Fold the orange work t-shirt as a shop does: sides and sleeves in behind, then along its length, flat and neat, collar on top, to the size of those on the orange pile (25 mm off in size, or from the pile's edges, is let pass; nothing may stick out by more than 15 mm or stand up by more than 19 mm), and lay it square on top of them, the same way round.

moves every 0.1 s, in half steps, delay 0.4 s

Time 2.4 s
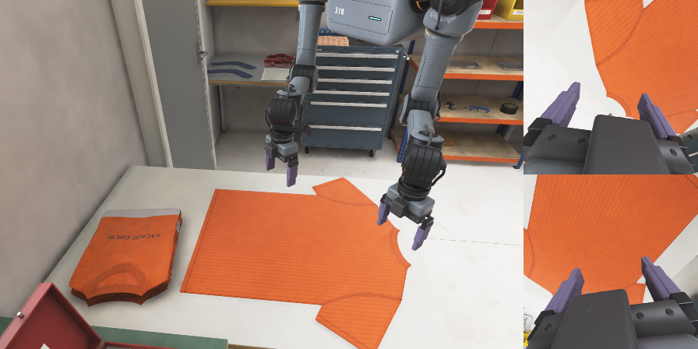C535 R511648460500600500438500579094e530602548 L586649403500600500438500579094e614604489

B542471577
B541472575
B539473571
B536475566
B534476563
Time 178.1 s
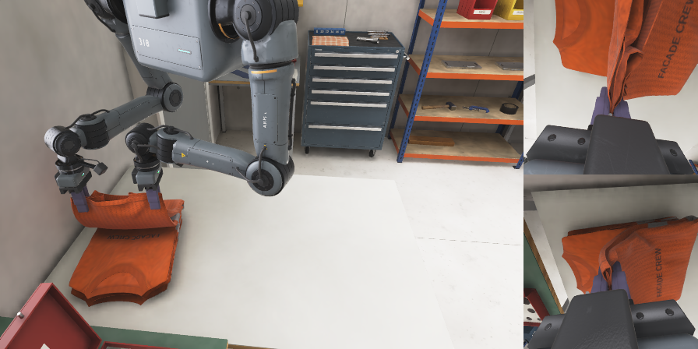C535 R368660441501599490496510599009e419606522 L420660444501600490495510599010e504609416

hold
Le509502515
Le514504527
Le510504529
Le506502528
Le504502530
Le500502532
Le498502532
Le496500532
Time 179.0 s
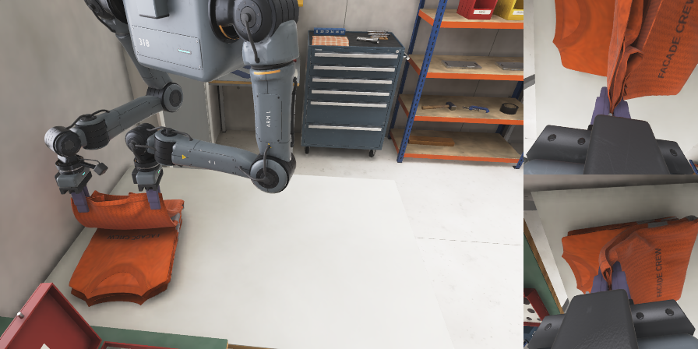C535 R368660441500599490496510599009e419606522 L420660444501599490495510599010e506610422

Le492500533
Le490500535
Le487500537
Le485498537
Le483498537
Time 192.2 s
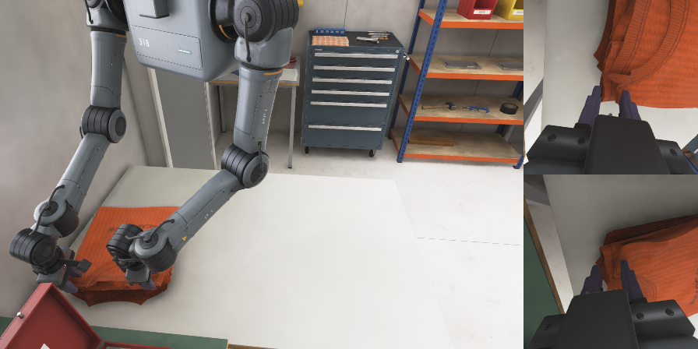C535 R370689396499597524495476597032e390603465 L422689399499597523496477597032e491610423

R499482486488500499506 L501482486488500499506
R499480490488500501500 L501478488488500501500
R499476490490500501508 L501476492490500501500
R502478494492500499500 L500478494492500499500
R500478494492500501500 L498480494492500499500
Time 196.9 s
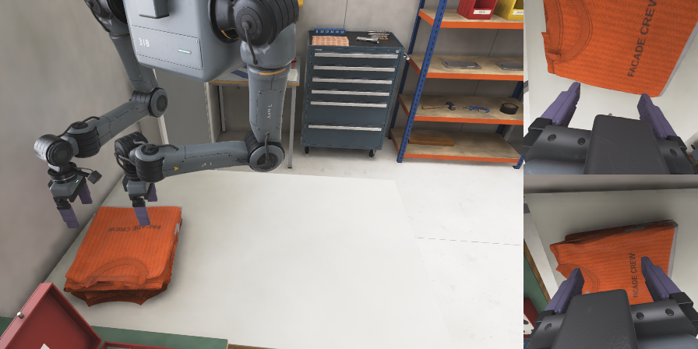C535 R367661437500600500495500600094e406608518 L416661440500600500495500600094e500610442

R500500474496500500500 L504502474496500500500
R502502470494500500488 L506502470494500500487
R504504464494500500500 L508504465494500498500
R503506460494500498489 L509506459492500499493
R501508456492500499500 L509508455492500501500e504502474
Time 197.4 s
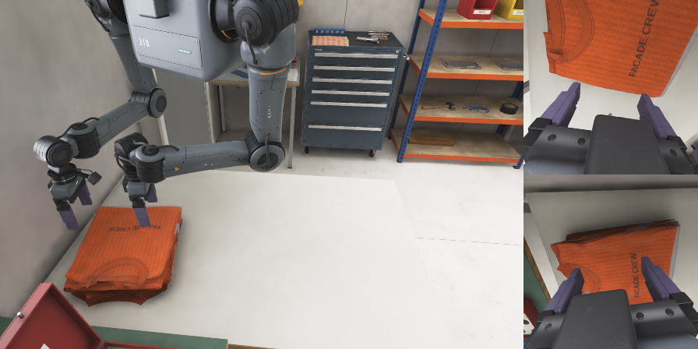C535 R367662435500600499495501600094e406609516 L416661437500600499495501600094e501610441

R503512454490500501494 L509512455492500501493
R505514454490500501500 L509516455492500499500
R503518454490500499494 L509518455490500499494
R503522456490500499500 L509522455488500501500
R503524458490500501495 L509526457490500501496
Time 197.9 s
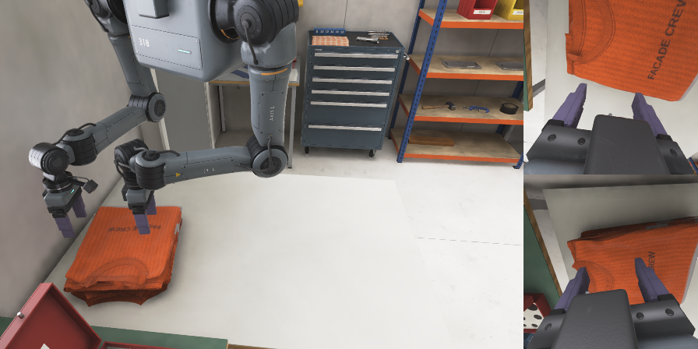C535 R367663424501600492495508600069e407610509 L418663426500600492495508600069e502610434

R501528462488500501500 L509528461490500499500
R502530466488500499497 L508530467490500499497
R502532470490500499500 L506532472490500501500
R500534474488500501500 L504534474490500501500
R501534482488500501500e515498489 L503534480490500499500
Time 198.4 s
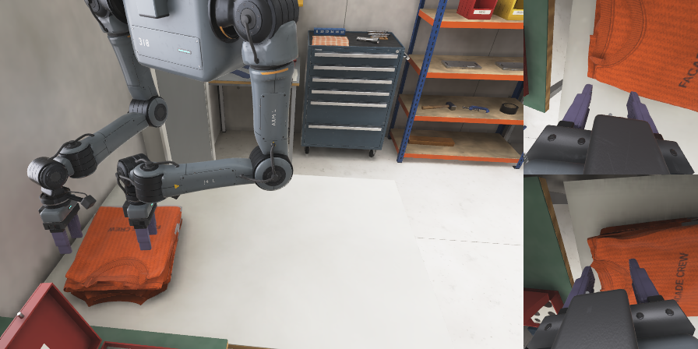C535 R368669412501599483495517598057e411610500 L421669414501598482495518598058e504610418

R503532490490500501500 L503532488492500499500
R500518494 L502520494494500500500
R500506498498502500497 L502506498498500500497
R500500500500500498497 L500500500500500500497
L500500502502500500497
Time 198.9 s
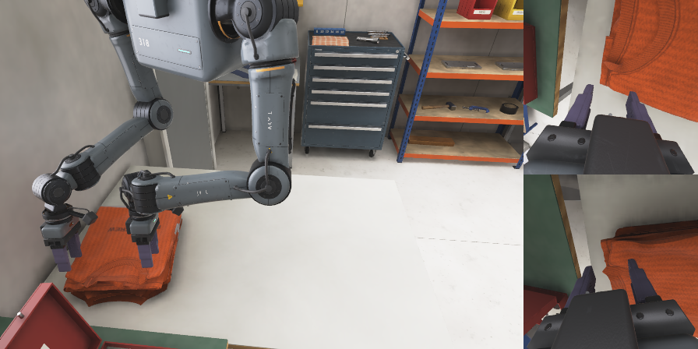C535 R369679404501596472495528596054e415609495 L422679407502596472496528596055e502606401

R500500500500500500500 L500498500500500500497
R500500500
hold
hold
R500514498498500500500e496500502 L500514500498500500500
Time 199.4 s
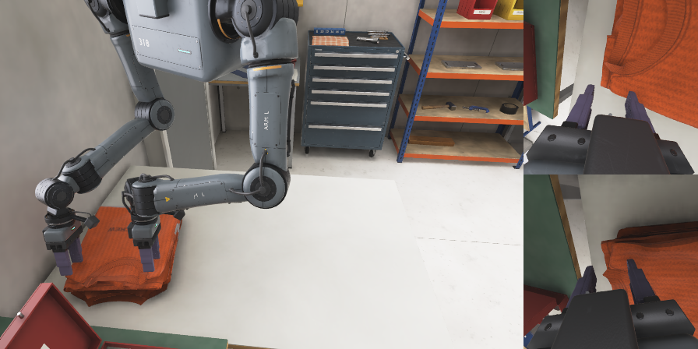C535 R369680404502596471495529596051e416609494 L423680406502596471495529596052e501605400

R500526496494500500500e492500503 L500528498496500500500
R498532498e492502501 L500534496496500500500
R500534500 L500534498
R500534500 L500532500
R500530500 L500530500
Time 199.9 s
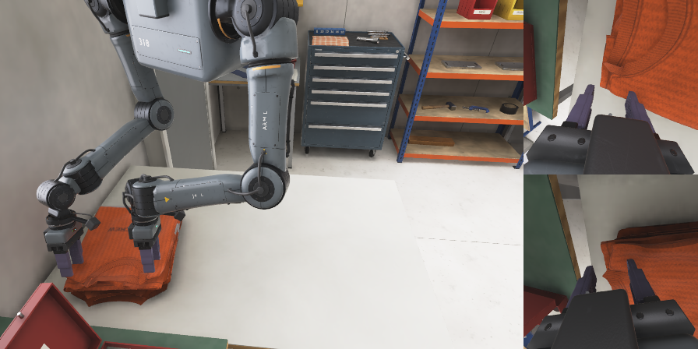C535 R369683404501595469495531595051e415609495 L423683406502595469496531595052e499604397

R500524500 L500526500
R500520500 L500520500
R500518500 L502518500500500500503
L502516500498500500503
hold
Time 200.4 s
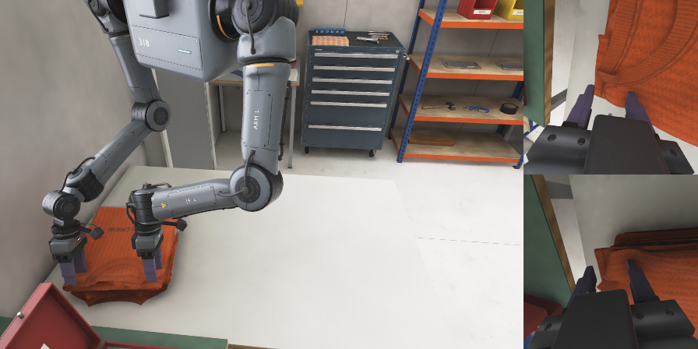C535 R369691403501595468495532595051e413609493 L422691406501595468496532595051e495602394

hold
L502516502498498500500
L502516500
hold
hold
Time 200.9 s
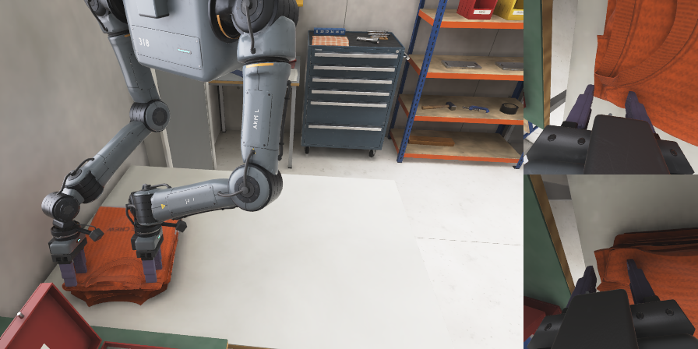C535 R369691403501595470496530595051e413609493 L422691406501595469496531595051e495603394

hold
hold
hold
R502516502
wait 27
R502516502500500500500 L504516502500500500500
R502518502504500500500 L504518502504500500500
R502518502508500499500 L504518504508498501500
R504516504512500499497 L504516504512498501497
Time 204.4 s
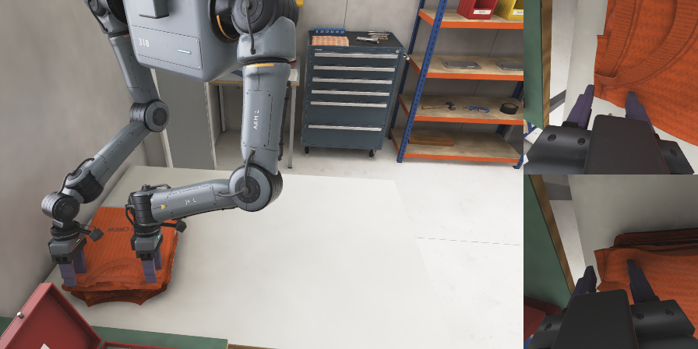C535 R368691403501595470496530595051e413609493 L422691406501595470496530595052e496603394

R502516506514500501500 L504516504514500501500e500500500
R502516506516500501496 L502516506516500501495e498498500
R504514506516500499500 L502514506516500499500
R502512506514500499500 L504510502512498499500
R502510504512500499497 L504510502510498501500
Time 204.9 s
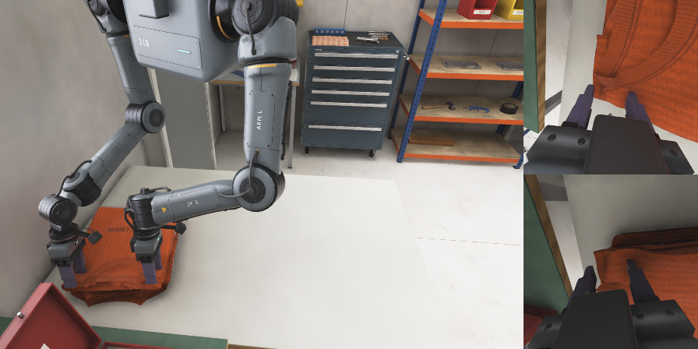C535 R368692403501598479496521598051e407610491 L422692406501598479496521598052e498603395

R502508504508500499500 L504508504508500499500
hold
R502506502500500500500 L502508504500500500500
hold
hold
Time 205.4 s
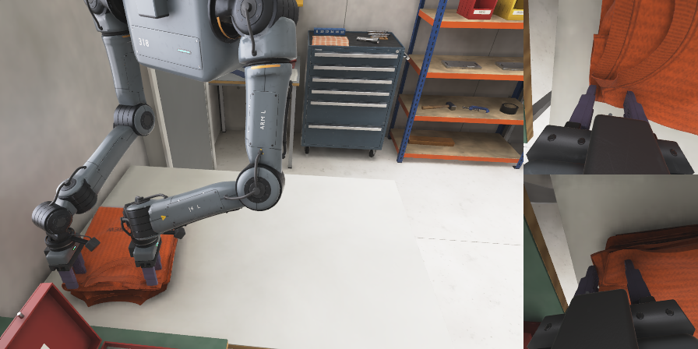C535 R368693404500600493496507600044e401609487 L422693406500600493495507600047e498604396

R502506502500498500503
hold
R502506504498500500497 L502506504498500500494
R502506506494500498500 L502506506
R503506510494500498490 L503506508496500498490
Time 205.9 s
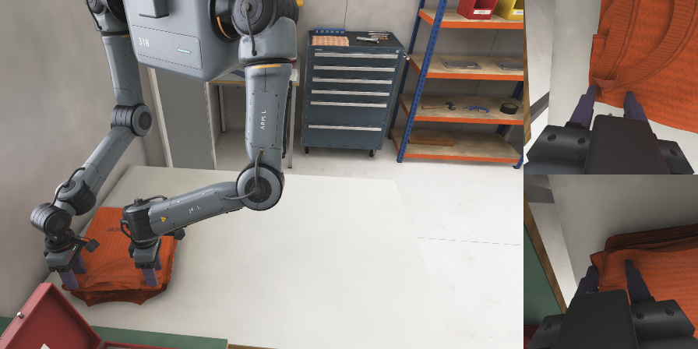C535 R368693404500600494495506600044e401609486 L422693406500600494495506600047e498604396

R503506510494500500500 L503506510494500498500
R502506504492500501496 L504504504494500498497
R503506508494500498500 L502506506494500500500
R502506506494500498496 L502506504492500501496
R503506508492500499500 L502506506492500499500
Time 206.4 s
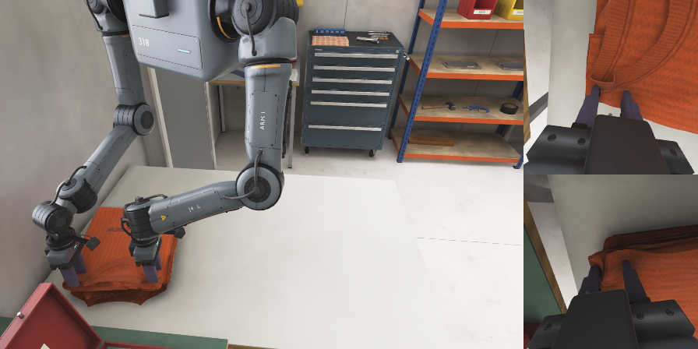C535 R368693405500600491495509599037e403610488 L422693407500600491496509600036e498604397

R502506506490500499496 L504506504492500499496
R503506508492500499500 L504506506492500499500
R502506504494500500500 L504506504492500499500
R502506504496500500500
hold
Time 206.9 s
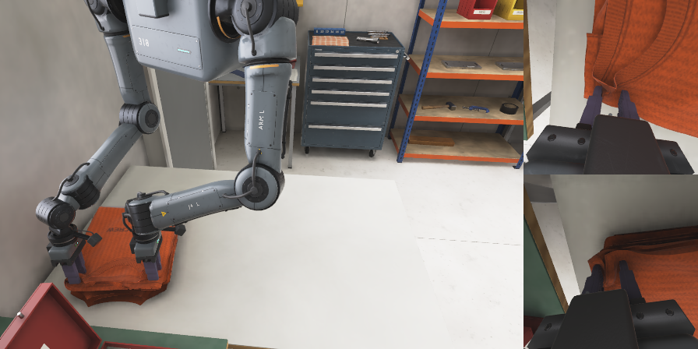C535 R368693406501599484496516599025e407610491 L422693408500599486496514599025e498604396

R502508504
hold
hold
hold
hold
hold
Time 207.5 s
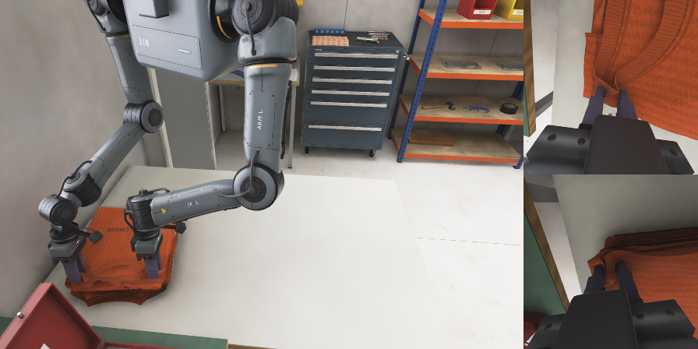C535 R368693406501598481495519598025e408610492 L422693409501598483496517598025e497604396

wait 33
R502508506500500500495 L504508506498500500495
R503508510500500500490 L503508508496500500490
R503508512498500498500 L503508510496500498490
R503508514496500498490 L503506512496500498490
R503508514 L503506508496500500493
R503506514 L504504506498500500500
R501506516 L502502506498500500497
R503504510500500500493 L503504508
R503504508500500500500 L502504504500500498503
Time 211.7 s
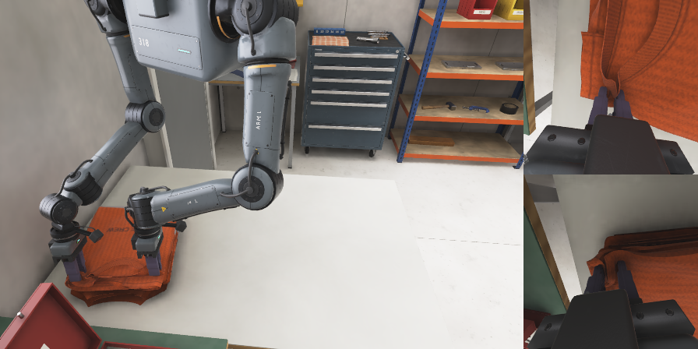C535 R368692407501598478496522598024e410610494 L422693410501598480496520598010e496604396

hold
L502504504500500500500
R502504504 L502502504500500500495
hold
L502504504
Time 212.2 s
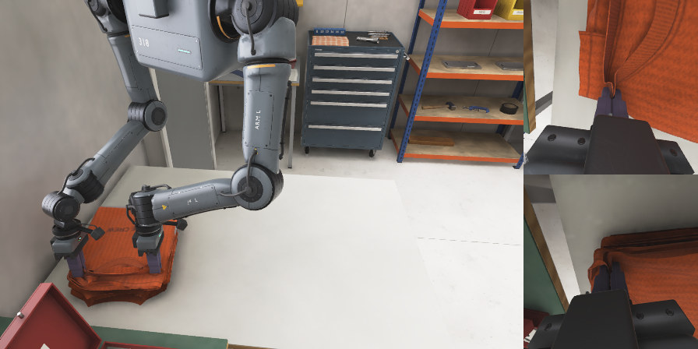C535 R368692408501598478496522598007e411610495 L422693411501598479496522598006e496604397

hold
hold
hold
hold
hold
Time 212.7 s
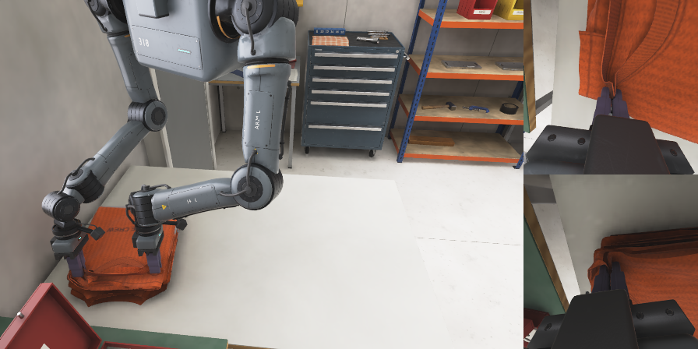C535 R368692408501598478496522598007e411610495 L422692411501598478495522597006e496604397

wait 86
R502504502500500500510
R502504498
hold
hold
hold
R502504506
R502498504
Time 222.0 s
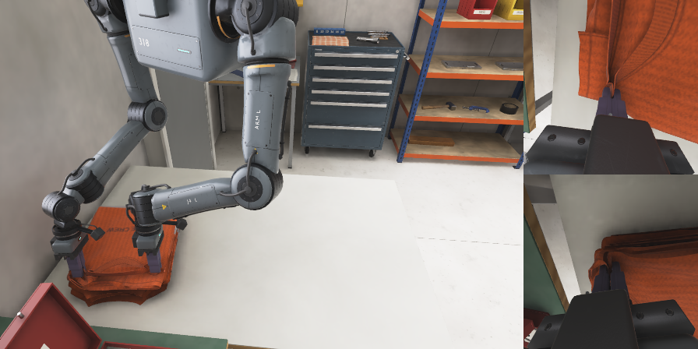C535 R368693408501598478496522598010e410610495 L422692411501598478496522597004e496604397

R502492504
R502492504
hold
hold
hold
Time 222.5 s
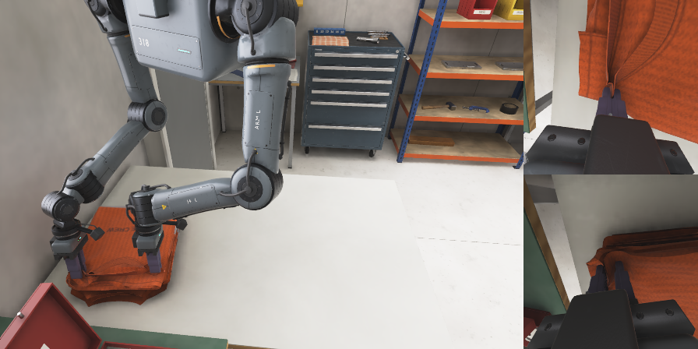C535 R368691408501598478496522597017e411610495 L422692411501598478496522598004e496604397

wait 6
R500500502500500500493
hold
R500502504
R500502504500500500494
R500500502500500500495
hold
hold
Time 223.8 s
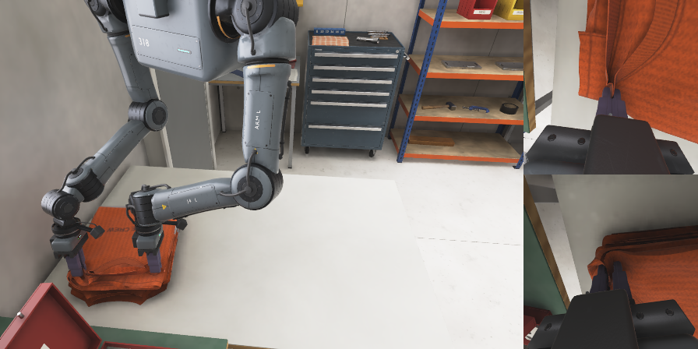C535 R368691408501598478496522598010e411610495 L422692411501598478496522598004e496604397

hold
R500500502500500500490
hold
hold
R500502500
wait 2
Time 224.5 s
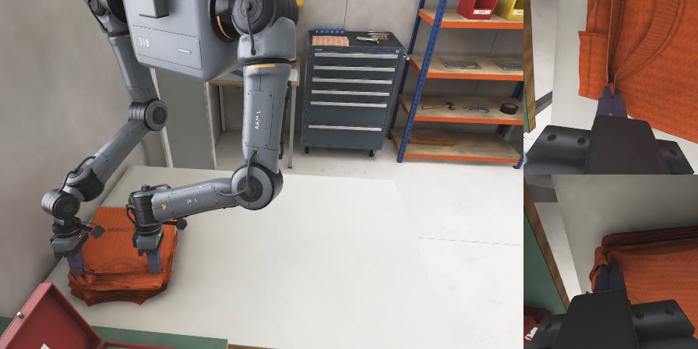C535 R368691409501598478496522597005e411610496 L422692411501598478496522598004e496604397

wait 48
R500496502502500500500 L502500502502500500500
R500492502504500500500 L502494502504500500500
R500488502506500500500 L502488504506500500500
R500484502508500499500 L502484504508500499500
R498480502510500501500 L500482504510500499500
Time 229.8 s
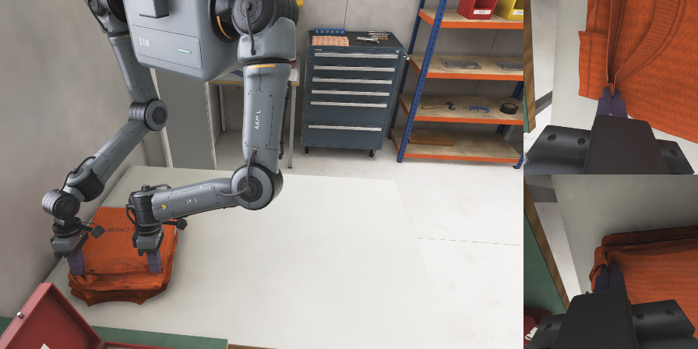C535 R369691409501598479496521598005e411610496 L422692411501598479496521598003e496604397

R498478502510500501500 L500478502510500501500
R498478502510500499500 L498476502508500501500
R500480502510500499500 L502478502508500499500
R500480504510500501500 L500478502510500499500
R500482504508500501500 L500482502508500499500
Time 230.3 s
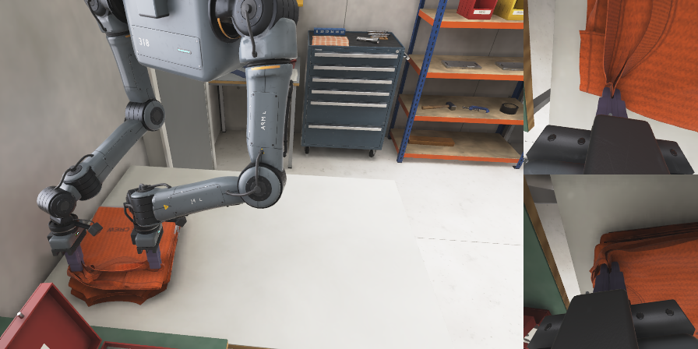C535 R368686409500599486496514599004e407610496 L422688412500599487496513599003e500606401

R500488502506500500500 L500486502506500500500
R498492500504500500500 L500490500
R500494500 L500496500502500500500
R500498500502500500500
hold
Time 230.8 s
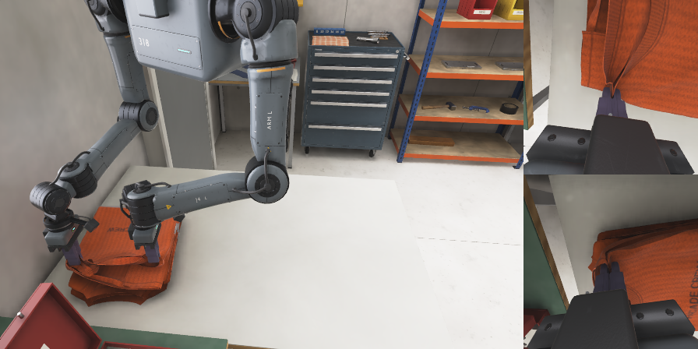C535 R368681410500600494496506600004e403610496 L422682413500600494496506600003e501608408

L500500500
hold
hold
hold
hold
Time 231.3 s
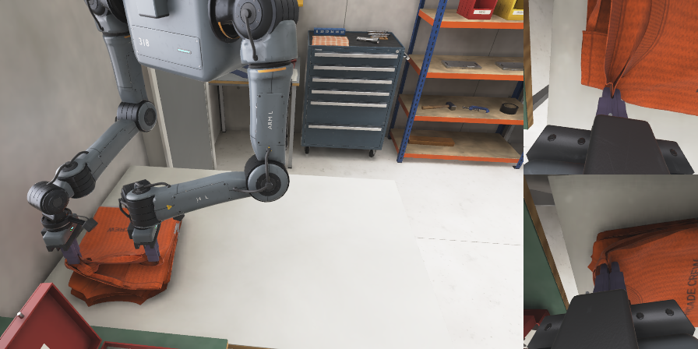C535 R368680410500600495496505600004e402610495 L422682413500600495496505600003e501608409

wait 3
R500500498 L500500498
R500502496 L500500496
R500502494 L500500494
R501502492 L499500492
R501504492 L499500492
R499504492 L501500492
R500502494 L502500494
R500502494 L500500494
hold
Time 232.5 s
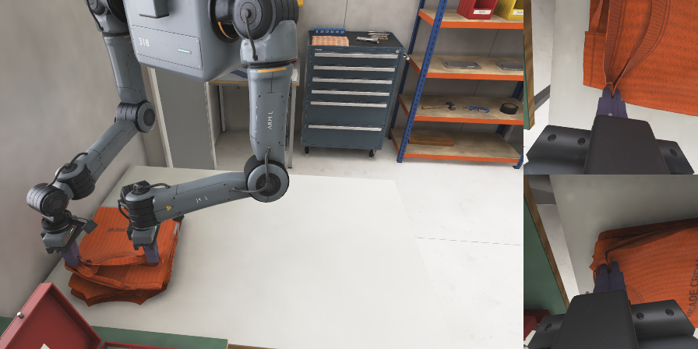C535 R369681409500600495496505600004e402610494 L422682411500600495496505600003e501608409

hold
hold
hold
hold
hold
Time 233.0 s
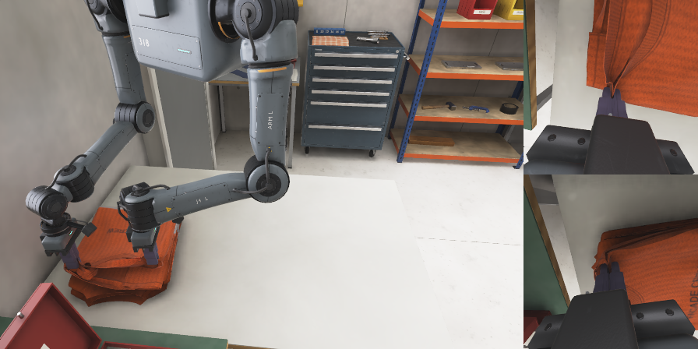C535 R369682407500600495496505600004e401610492 L422682410500600495496505600003e501608408

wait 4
R500500498 L500500498
R500500496 L500500496
R500500494 L502500494
R501500492 L501500492
R501502490 L501502490
R499502490 L499502490
L500500494
R500500496 L500500496
hold
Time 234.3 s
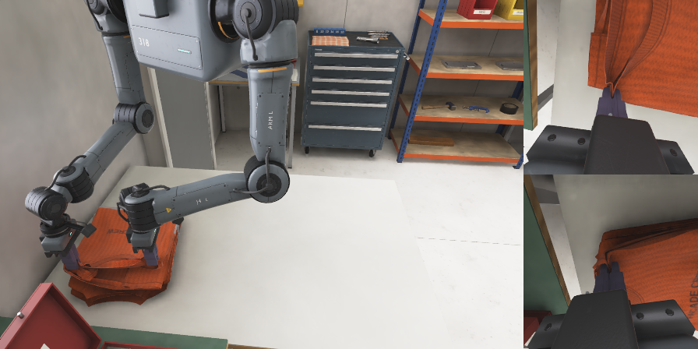C535 R369682406500600495496505600004e401610491 L422682409500600495496505600003e501608407

hold
hold
hold
hold
hold
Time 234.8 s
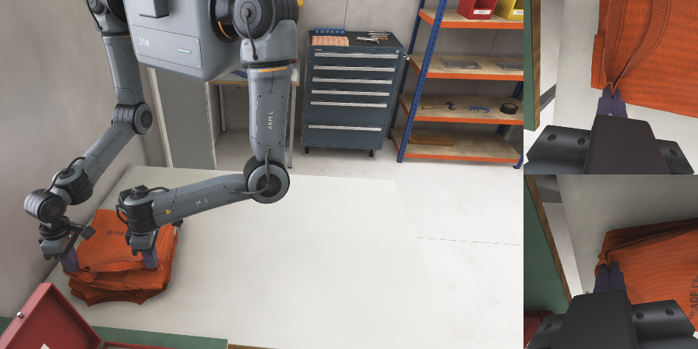C535 R369682405500600495496505600004e401610490 L422682407500600495496505600003e501607407

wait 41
R500504500 L500504500
R500508500 L502508500
R500510498502500500500 L502512498502500500500
R500514498 L500514498
R500518498502500500500 L500516498504500502500
R500518500 L500518500
R500516496502500502500 L500518498502500500500
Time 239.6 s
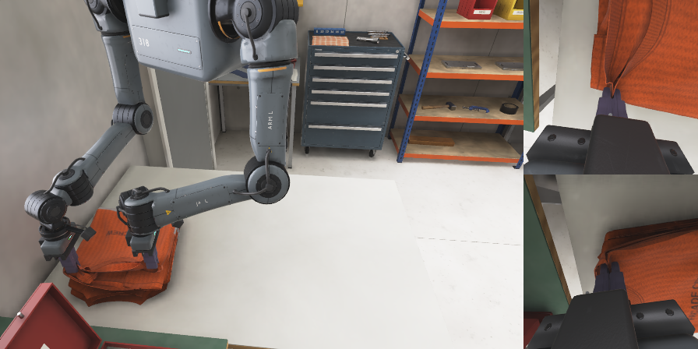C535 R369684405500600496496504600004e400610489 L423684407501600496496504600003e501607406

R500516496504500502500 L500518498504500500500
R500514496504500500500 L500518498
R502512494 L500514498
R501510492502500500500 L500512500502500500500
R500506494 L500508500e497498490
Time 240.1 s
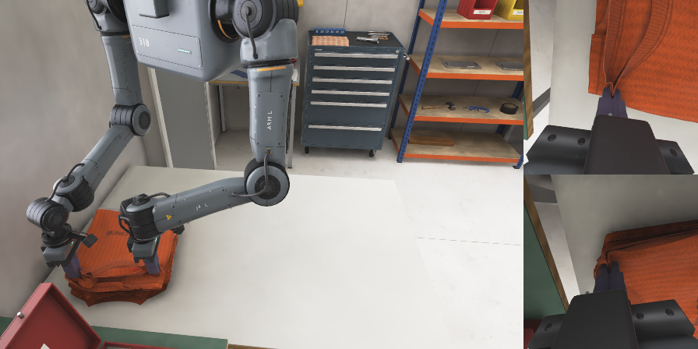C535 R368688404500600498496502600004e399609487 L422689407500600499496502600003e501606403

L500504500
hold
R500502500
hold
hold
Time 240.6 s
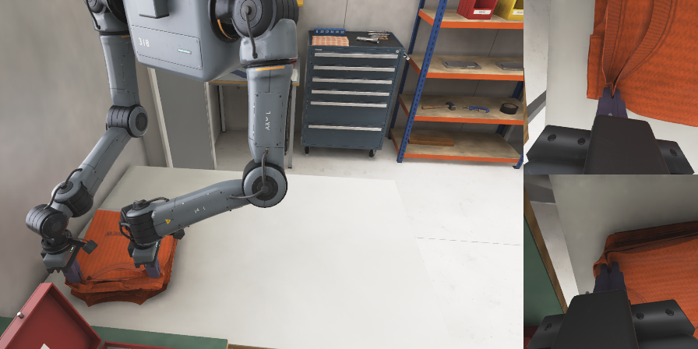C535 R369691403500600500496500600004e399609484 L422691407500600500496500600003e500606401

hold
R500500500502500500510 L500500500500500500511
hold
hold
hold
hold
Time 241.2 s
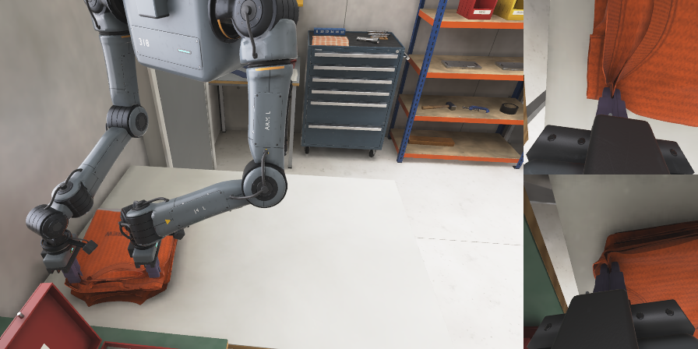C535 R369691403500600500496500600004e398609484 L422691407500600500496500600003e500606401

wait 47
R500500498
R500500494 L500500494
R501498492 L499500492
L502500494
hold
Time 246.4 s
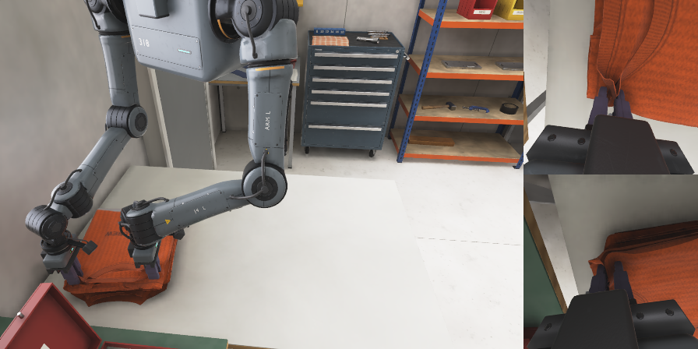C535 R369691403500600500496500600014e398609483 L422691407500600500496500600014e500606401

hold
hold
hold
hold
R500494500 L500494500
